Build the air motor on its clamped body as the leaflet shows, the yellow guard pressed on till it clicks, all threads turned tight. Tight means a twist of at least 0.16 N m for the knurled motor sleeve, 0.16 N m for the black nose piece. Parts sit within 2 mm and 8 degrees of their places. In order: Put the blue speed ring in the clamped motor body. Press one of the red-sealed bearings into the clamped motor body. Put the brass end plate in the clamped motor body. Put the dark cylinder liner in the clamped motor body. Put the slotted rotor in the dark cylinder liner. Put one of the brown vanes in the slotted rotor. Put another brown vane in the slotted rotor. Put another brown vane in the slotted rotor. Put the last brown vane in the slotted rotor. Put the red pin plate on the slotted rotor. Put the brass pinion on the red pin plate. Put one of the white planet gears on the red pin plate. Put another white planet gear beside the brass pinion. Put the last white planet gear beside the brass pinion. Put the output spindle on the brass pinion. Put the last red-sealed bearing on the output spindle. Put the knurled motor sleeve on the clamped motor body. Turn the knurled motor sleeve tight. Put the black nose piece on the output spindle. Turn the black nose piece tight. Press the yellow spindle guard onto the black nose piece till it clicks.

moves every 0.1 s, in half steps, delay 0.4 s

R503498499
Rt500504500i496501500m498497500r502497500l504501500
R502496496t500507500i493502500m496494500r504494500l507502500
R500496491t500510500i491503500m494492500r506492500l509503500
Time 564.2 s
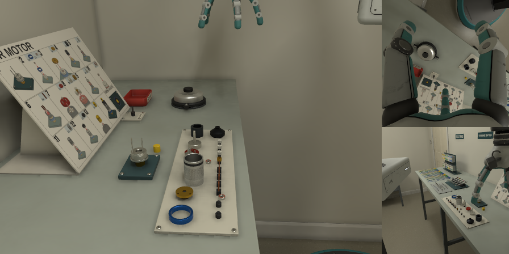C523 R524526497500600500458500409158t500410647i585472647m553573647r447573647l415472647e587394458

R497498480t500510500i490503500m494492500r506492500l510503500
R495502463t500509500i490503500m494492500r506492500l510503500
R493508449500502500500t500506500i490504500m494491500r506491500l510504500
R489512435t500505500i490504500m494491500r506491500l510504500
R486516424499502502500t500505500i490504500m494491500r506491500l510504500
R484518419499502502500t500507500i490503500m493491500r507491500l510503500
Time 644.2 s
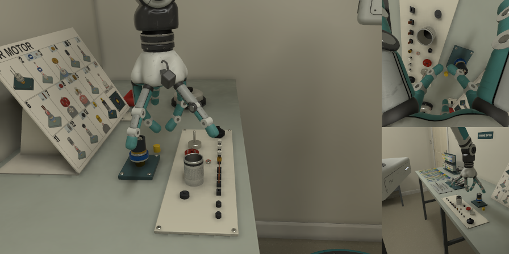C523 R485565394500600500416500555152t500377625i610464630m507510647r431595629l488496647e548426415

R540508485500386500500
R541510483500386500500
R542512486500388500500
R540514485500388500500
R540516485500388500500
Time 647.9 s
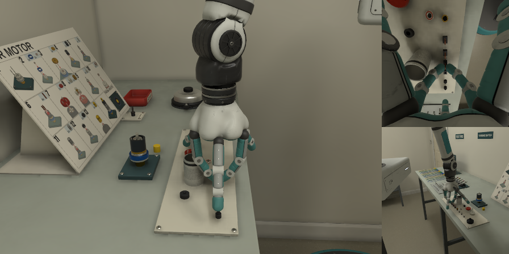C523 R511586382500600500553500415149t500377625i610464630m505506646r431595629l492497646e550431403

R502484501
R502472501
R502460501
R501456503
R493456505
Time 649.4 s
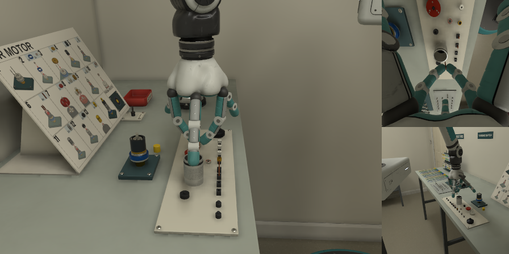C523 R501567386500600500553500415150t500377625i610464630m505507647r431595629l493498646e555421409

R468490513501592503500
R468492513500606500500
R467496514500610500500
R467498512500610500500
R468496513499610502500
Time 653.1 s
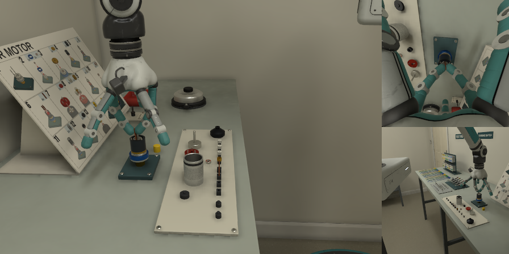C523 R468569400500600500440500580150t500377625i610464630m505507647r431595629l493498646e541437418

hold
hold
Rm501502500l498499500
hold
Rl498499500
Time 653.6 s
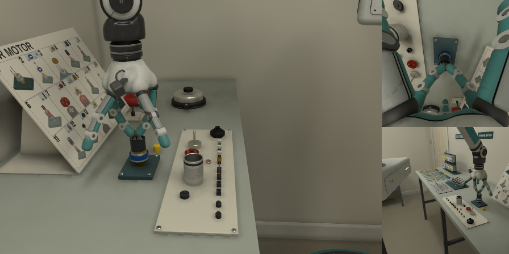C523 R468570400500600500440500580150t500377625i610464630m505507647r431595629l493498646e541437418

Rm501502500l498500500
Rm501501500l498499500
Rl498499501
hold
hold
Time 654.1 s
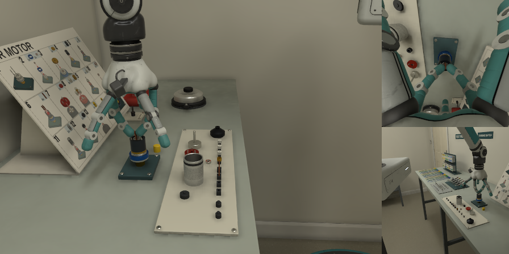C523 R468570400500600500440500580151t500377625i610464630m506509647r431595629l491498646e541437418

hold
R504482502
R504468502
R504472502
hold
R502498501
hold
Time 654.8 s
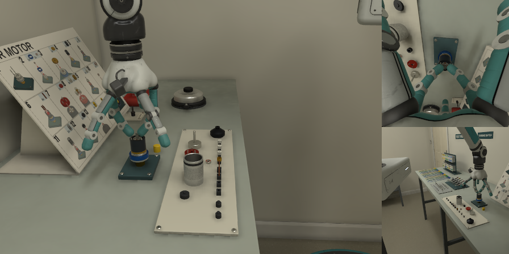C523 R468569400500600500440500580152t500377625i610464630m507509647r431595629l489497647e541436418

R504496500
R513492498500502500500
R525490495
R552496487500504500500
R582504478500508500500
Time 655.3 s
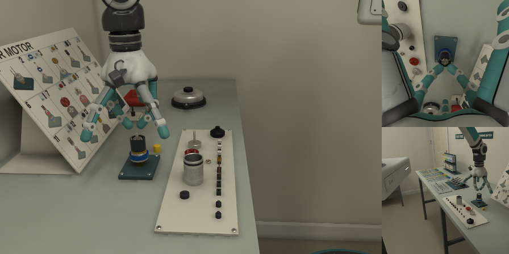C523 R468566400500600500440500580152t500377625i610464630m507509647r431595629l489497647e542434419

R605514473500510500500
R613520472500510500500
R613526472500510500500
R605528474500510500500
R587530478500508500500
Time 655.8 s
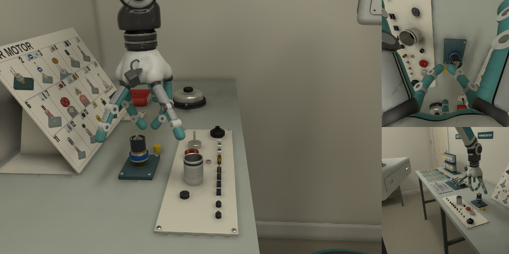C523 R479566397500600500443500582152t500377625i610464630m507509647r431595629l489497647e546428417

R567530486501506498500
R540530492
R521530495498502499500
R509518500
R504504502
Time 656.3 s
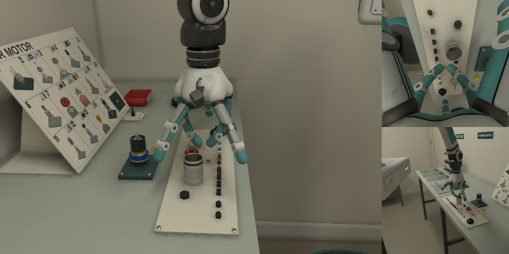C523 R506573390499600500451499587152t500377625i610464630m507509647r431595629l489497647e553422410

hold
hold
R502512501
R500524500
R500528500
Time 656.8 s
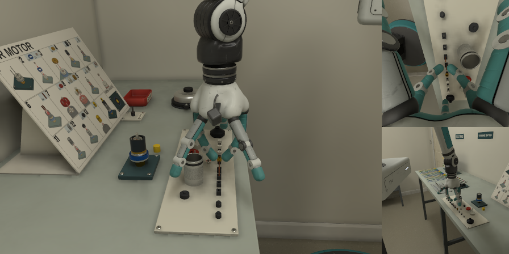C523 R511579388500600500452500588152t500377625i610464630m507509647r431595629l489497647e552424407

R502522501
R504516500
R503510499
R502504501
hold
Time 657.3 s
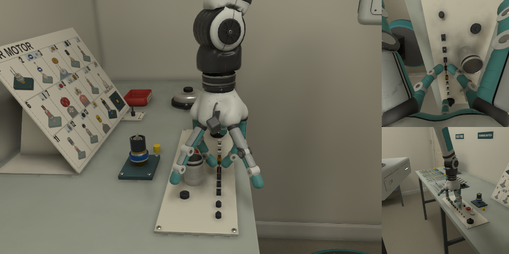C523 R511583388500600500453500588152t500377625i610464630m507509647r431595629l489497647e550428406

R502498501
hold
Rm499498500l502501500
hold
Rm498498499l503501499
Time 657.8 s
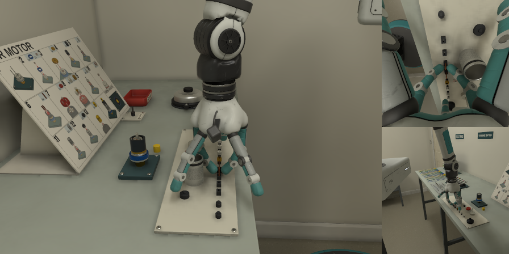C523 R511586388500600500453500588152t500377625i610464630m507509647r431595629l489497647e549430406

Rm498497499l504501499
Rm498497498l504501498
hold
Rm497497498l505501498
Rm497498499l505501498
Rm497499499l505502497
Rm496499499
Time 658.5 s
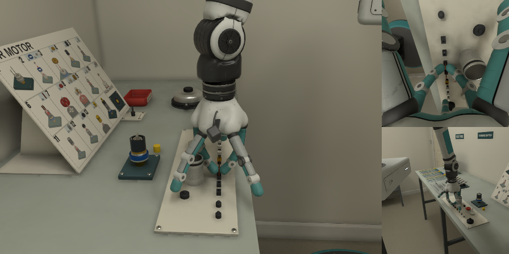C523 R511586388500600500453500588150t500377625i610464630m505507646r431595629l492497646e549430406

Rm495498498l503503497
Rm494498497l504504497
hold
R504496502
R504484502
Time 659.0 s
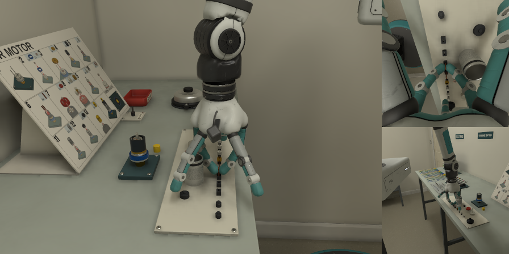C523 R511586388500600500453500588150t500377625i610464630m505507647r431595629l494497646e549430406

R502468501500498500500
R496446503500492500500
R487430507500482500500
R469426515500456500500
R450434521500430500500
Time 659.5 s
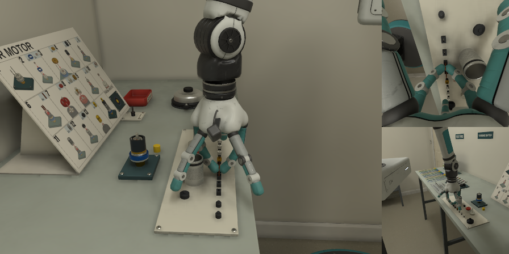C523 R511585388500600500452500588150t500377625i610464630m504507646r431595629l492498646e550429406

R437446525500414500500
R430458528500408500500
R430470528502404501500
R430478528502404501500
R433486528500404500500
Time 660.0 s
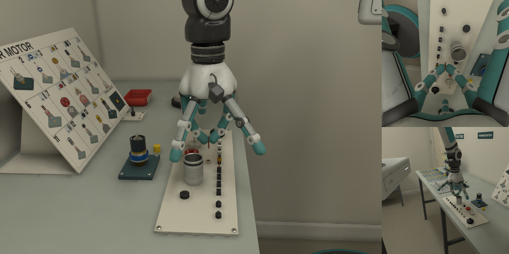C523 R504569391500600500428500569150t500377625i610464630m504507646r431595629l492498646e554419412

R433492528500408500500
R444500524500422500500
R458506519499438502500
R476512510499460502500
R490514506502480501500
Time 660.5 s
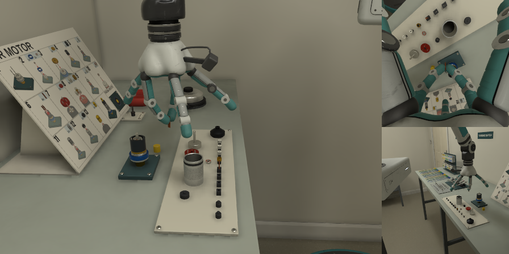C523 R485561398500600500401500489150t500377625i610464630m504507646r431595629l492498646e550422418

R498510504
R502502501499498502500
R502498501499500502500
hold
hold
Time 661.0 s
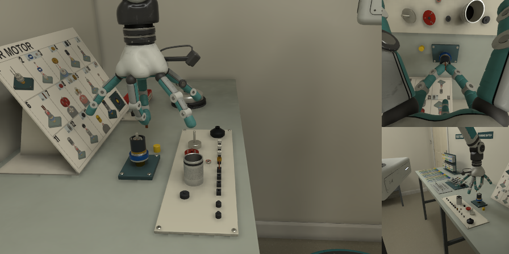C523 R475564402501600500418500443150t500377625i610464630m504507646r431595629l492498646e545429420

R500504500
R496510500
R495512502
R494510503
R495508502
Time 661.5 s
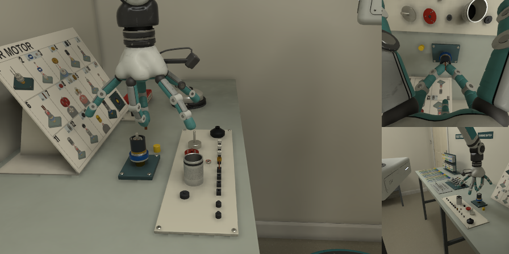C523 R475565402500600500418500443150t500377625i610464630m504507646r431595629l492498646e545429420

R497506501
R500502500
hold
hold
R502500501
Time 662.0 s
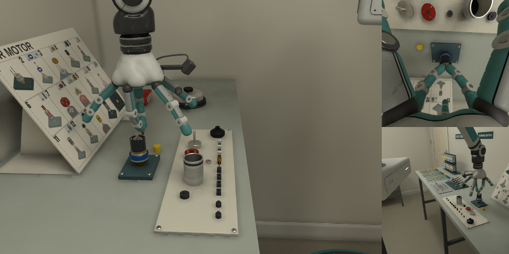C523 R472568402500600500418500443150t500377625i610464630m504507646r431595629l492498646e543433419

R499502502
R497502501
R499502502
R502504501
R504504502
R504504500
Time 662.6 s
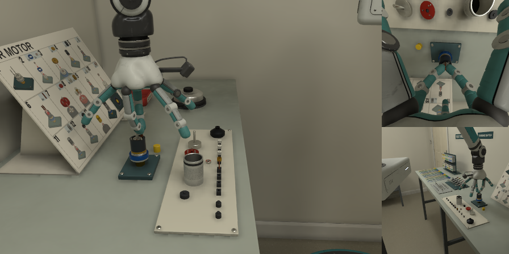C523 R472569402500600500418500443150t500377625i610464630m504507646r431595629l492498646e542434419

R502504501
R502502501
R502500501
Rm497498498
hold
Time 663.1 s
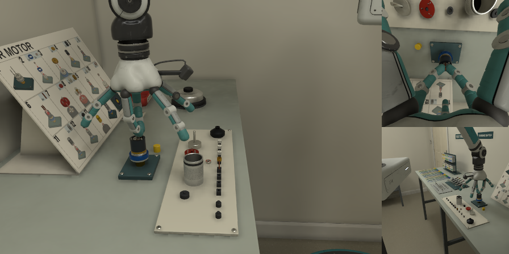C523 R471570402500600500418500443150t500377625i610464630m504507646r431595629l492498646e542435419

Rl504502497
R503498499500504500500
R503498499500510500500
R503498499500512500500m498499499
R502498501500512500500
R502498501500512500500
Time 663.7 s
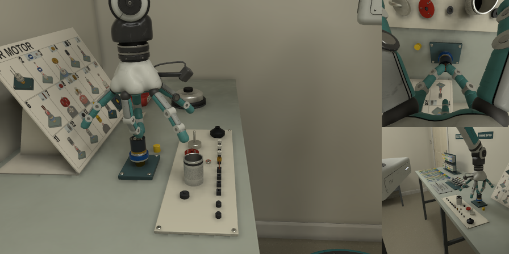C523 R471571402500600500418500443150t500377625i610464630m504507646r431595629l492498646e541436419

R503498499500512500500
hold
hold
hold
hold
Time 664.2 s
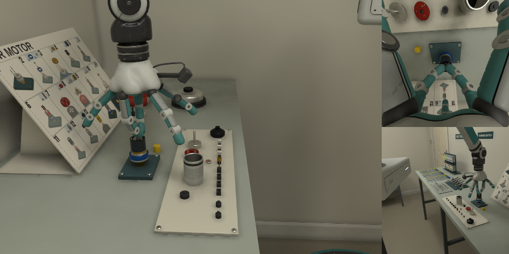C523 R471571402500600500412500452149t500377625i610464630m504507646r431595629l492498646e541436419

Rm501502500l498499500
hold
Rm501502500l498499500
Rm501502500l498499500
Rm501501500l497499500
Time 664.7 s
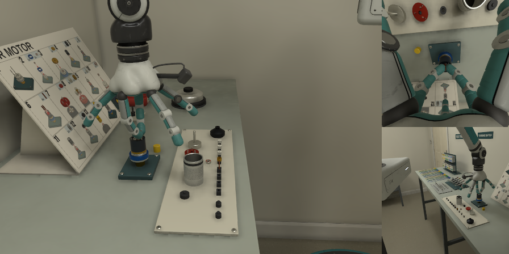C523 R471571402500600500411500454150t500377625i610464630m504508646r431595629l492498646e541436419

Rm501500500l498499501
hold
Rm501500500
hold
hold
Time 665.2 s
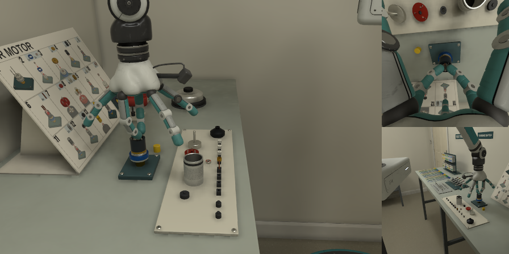C523 R471571402500600500411500454152t500377625i610464630m506510646r431595629l489497645e541436419

R504486502
R504476502
R502472501
R502476501
R502484501
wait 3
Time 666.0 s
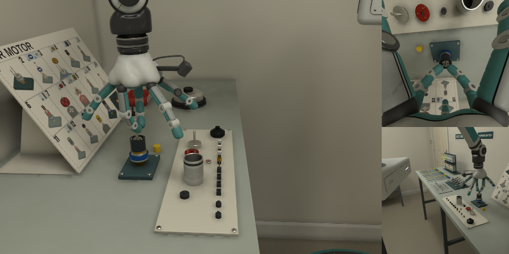C523 R471567402500600500411500454152t500377625i610464630m507510646r431595629l488496646e543433419

R509494500499494502500
R519492499499482502500
R541496495500456500500
R561502492500432500500
R577508491500414500500
R585512489500404500500
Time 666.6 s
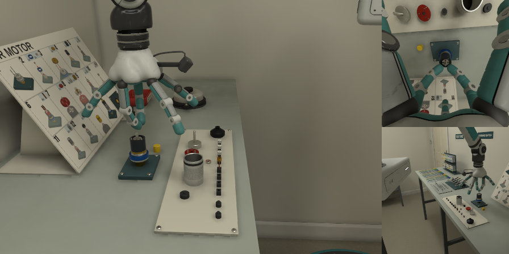C523 R472565402500600500413500451152t500377625i610464630m507510646r431595629l488496646e543432419

R588516488500400500500
R585520489500400500500
R583522490500404500500
R578524490501410498500
R566526492501426498500
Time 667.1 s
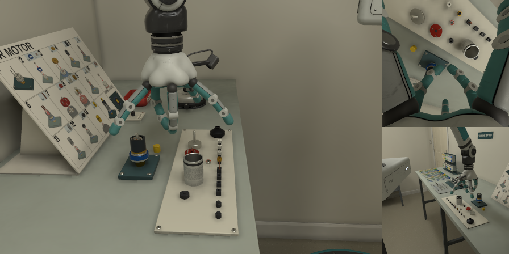C523 R490568399500600500466500406152t500377625i610464630m507510646r431595629l488496646e549424417

R548526494500444500500
R530526498500466500500
R516524500500484500500
R506516501
hold
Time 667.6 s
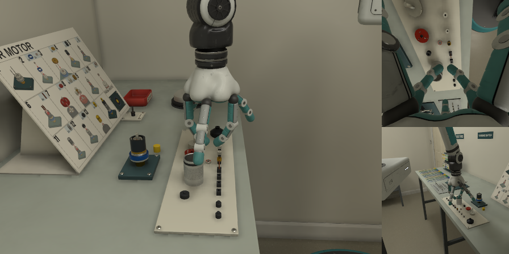C523 R509575396500600500544500410152t500377625i610464630m507510646r431595629l488496646e553421413

hold
hold
R502510501
R501524498
R501528498
R502522501
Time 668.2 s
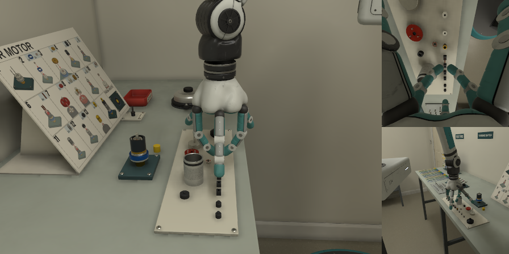C523 R512579396500600500554500416152t500377625i610464630m507510646r431595629l488496646e551423411

R502516501
R502510501
R502504501
hold
hold
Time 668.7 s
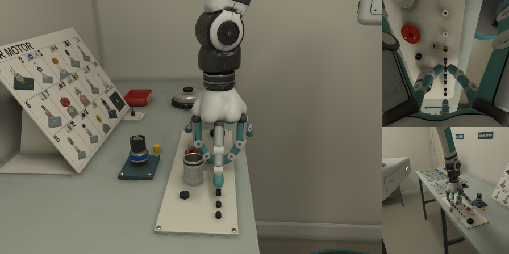C523 R511584396500600500553500416152t500377625i610464630m507510646r431595629l488496646e549428410

hold
Rm499498500l502501500
hold
Rl502501500
Rm499498500l502500500
Rm499498500l503500499
Rm498498499l503501499
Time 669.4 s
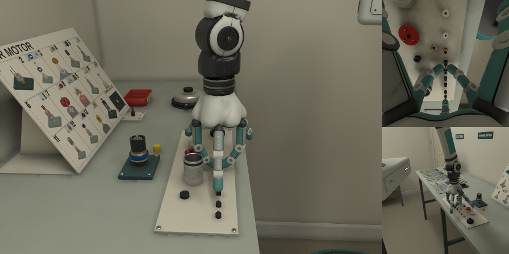C523 R511586396500600500553500415152t500377625i610464630m507509646r431595629l489497647e548429410

Rm498498499l503501499
Rm498497498l503501499
hold
Rm497497498l503502498
Rl504502498
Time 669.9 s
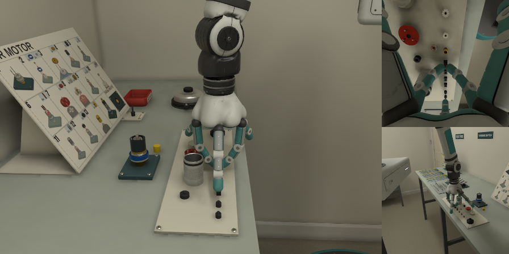C523 R511586396500600500553500415150t500377625i610464630m505507646r431595629l492497646e548429410

Rm497498499l504503498
R504496502m496498499
R504484502l505504497
R502472501
R492460502
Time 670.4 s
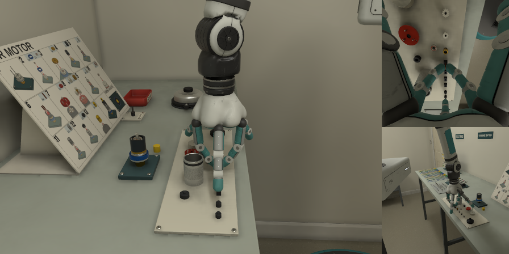C523 R511586396500600500553500415149t500377625i610464630m505506646r431595629l493497646e548429410

R481454506
R451448515
R423446525500498500500
R403446529
R394452532
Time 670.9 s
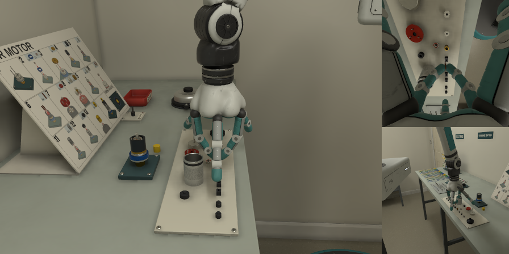C523 R510580396500600500554500416150t500377625i610464630m505507647r431595629l493498646e550425411

R394458532500498500500
R402466531
R419478525
R439488520
R467500512
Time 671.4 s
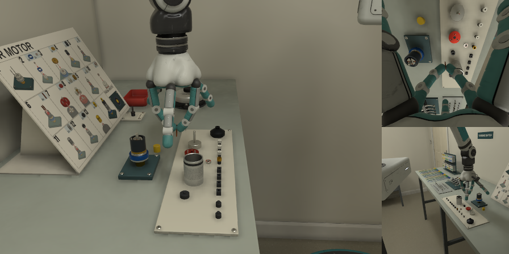C523 R490568402500600500554500416150t500377625i610464630m505507647r431595629l493498646e549423419

R486508506
hold
hold
hold
R502506496
